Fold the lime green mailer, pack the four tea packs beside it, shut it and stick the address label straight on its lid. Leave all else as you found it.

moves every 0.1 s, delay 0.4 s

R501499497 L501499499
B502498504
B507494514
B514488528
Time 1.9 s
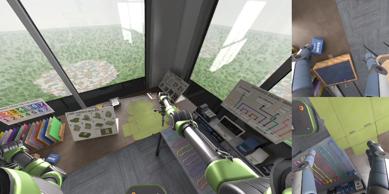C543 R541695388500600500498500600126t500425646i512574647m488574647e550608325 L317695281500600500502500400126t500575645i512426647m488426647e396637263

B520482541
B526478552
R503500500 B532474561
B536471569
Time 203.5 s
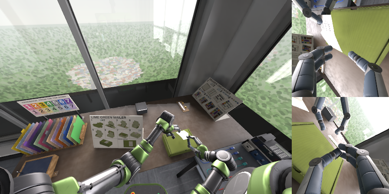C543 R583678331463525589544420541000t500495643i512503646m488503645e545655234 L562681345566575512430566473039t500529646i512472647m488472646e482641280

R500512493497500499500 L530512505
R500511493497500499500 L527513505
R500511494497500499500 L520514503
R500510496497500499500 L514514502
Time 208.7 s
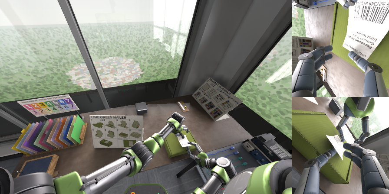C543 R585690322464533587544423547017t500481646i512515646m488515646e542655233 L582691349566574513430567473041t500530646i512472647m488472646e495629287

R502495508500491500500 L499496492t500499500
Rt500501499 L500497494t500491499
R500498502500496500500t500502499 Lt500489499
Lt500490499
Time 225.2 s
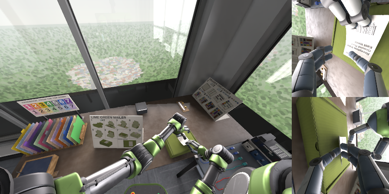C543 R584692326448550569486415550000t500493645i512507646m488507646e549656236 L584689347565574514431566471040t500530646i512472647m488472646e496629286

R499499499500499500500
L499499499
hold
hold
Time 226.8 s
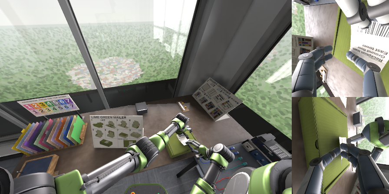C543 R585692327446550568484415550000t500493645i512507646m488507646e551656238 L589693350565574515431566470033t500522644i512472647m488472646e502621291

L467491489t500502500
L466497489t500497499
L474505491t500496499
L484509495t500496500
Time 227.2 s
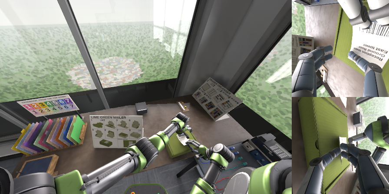C543 R585692326445550567484415550000t500493645i512507646m488507646e550656237 L587691349565575515431566470043t500532646i512472647m488472646e498626288

L493512497t500498500
L497511499
L498510499
L498509499
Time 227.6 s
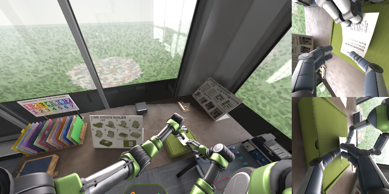C543 R585692326446550568484415550000t500493645i512507646m488507646e551656237 L578690346565574515431566470041t500531646i512472647m488472646e491634283

L499508499t500505501
L500505500t500507502
L500497500t500510503
L501489500t500511503
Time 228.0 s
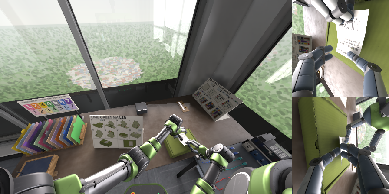C543 R585692327446550568484415550000t500493645i512507646m488507646e551656238 L577693346565574515431566470034t500523644i512472647m488472646e491634283

L507487501t500512503
L513489502t500510502
L516495503
L515502503t500499499
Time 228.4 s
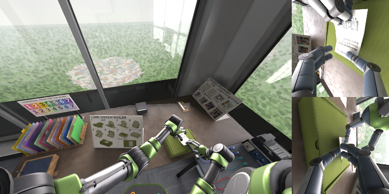C543 R585692327445550568484415550000t500493645i512507646m488507646e551656238 L577693346565574515431566470035t500524644i512472647m488472646e491634284

L510508501t500495499
L505511500t500494499
L501512499
L500511499
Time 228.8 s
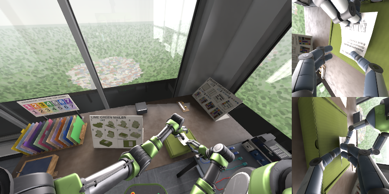C543 R585692326445550568484415550000t500493645i512507646m488507646e551656237 L582690347565574515431566470045t500534647i512472647m488472646e494631285

hold
L500507500t500506502
Lt500509502
Lt500511503
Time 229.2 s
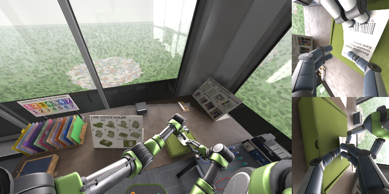C543 R585692327446550568484415550000t500493645i512507646m488507646e551656238 L583693348565574515431566470034t500524644i512472647m488472646e496629286

Lt500513503
Lt500515503
Rt500502499i500499499m500498499 Lt500516503
R499498500t500499500i500499500m500499500 Lt500517504
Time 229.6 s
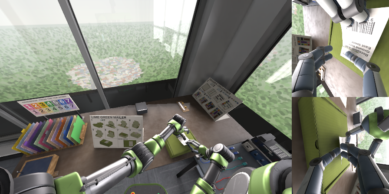C543 R585692327446550568484415550000t500493645i512507646m488507646e551656238 L583693348565574515431566470031t500521643i512472647m488472646e496629287

R499497500t500498500i500502500m500502500 Lt500518504
Rt500497500i500503500m500503500 Lt500519504
R499497500t500496500i500505500m500505500 Lt500520504
R499497501t500492500i500507500m500507500 Lt500521503
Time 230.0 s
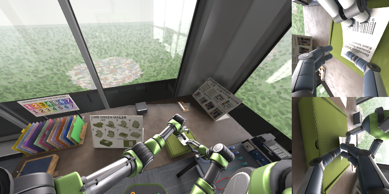C543 R585692327446550568484415550000t500492645i512507646m488507646e551656238 L584693348565574515431566470033t500523643i512472647m488472646e496628287

Rt500492500m500506500 Lt500521503
Rt500493500 Lt500522503
Lt500523503
hold
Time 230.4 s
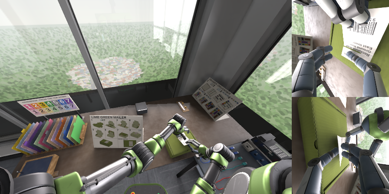C543 R585691327446550568484415550007t500487645i512512646m488511646e551656238 L584693348565574515432566470035t500524644i512472647m488472646e497628287

R500499499 Lt500524503
R500499498 Lt500525502
R501499497t500501500
R501499496 Lt500526502
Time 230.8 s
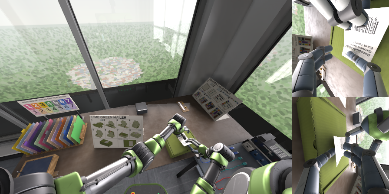C543 R585691327445550568484415550018t500481646i512515646m488515646e552656238 L584692348565574515432566470036t500525645i512472647m488472646e497628287

R501499496t500502499
R502499495t500503499 Lt500526502
hold
Rt500504499 Lt500527502
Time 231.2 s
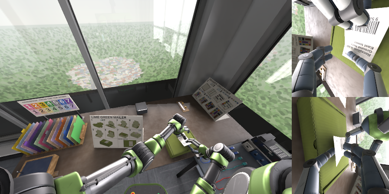C543 R585690327445549568484415550018t500480646i512515646m488515646e551656238 L584692348565574515432567470037t500526645i512472647m488472646e497628287

hold
R501499497 Lt500528502
Rt500503499
Lt500528501
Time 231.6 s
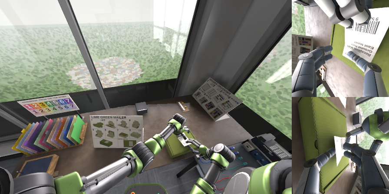C543 R586691326445549568484415550017t500482646i512515646m488515646e551656238 L584692348566574515432567470037t500527645i512472647m488472646e497628287

Lt500528501
R501499497t500502499
Lt500528501
R502499496
R502499496t500501499 Lt500529501
R502499495
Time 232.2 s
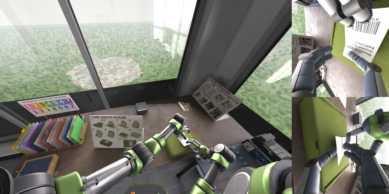C543 R586691326445549568484415550014t500484646i512515646m488515646e551656238 L584692349566574515432567470038t500528645i512472647m488472646e497628287

R502499495
R502499494t500500499
Rt500499500
R501500498t500499501
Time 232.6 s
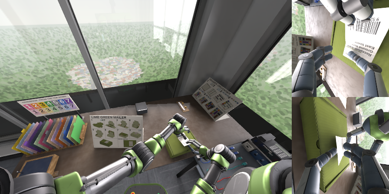C543 R586691325445549568484415550015t500483646i512515646m488515646e551656238 L584692348566574515432567470039t500528645i512472647m488472646e497628287

R501500498 Lt500529501
R501500497
R501500497
R501500496
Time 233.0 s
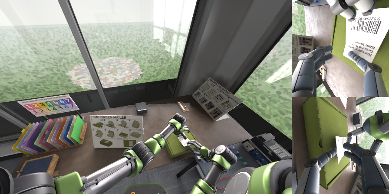C543 R586691324445550568484415550015t500484645i512515646m488515646e550656238 L584692349566574516432567470039t500528645i512472647m488472646e497628288

R501500496
R501500496 Lt500530501
R501500496
R501500496
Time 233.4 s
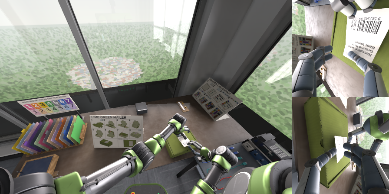C543 R587691323446550568484415550015t500483646i512515646m488515646e550656238 L584692349566574516432567470039t500528645i512472647m488472646e497628288

R501500495
hold
hold
hold
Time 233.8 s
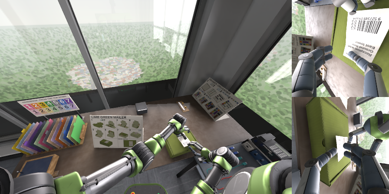C543 R588691322445550568484415550015t500483646i512515646m488515646e549656238 L584692349566574516432567470039t500529646i512472647m488472646e497628288

hold
hold
hold
R500500501
Lt500530500
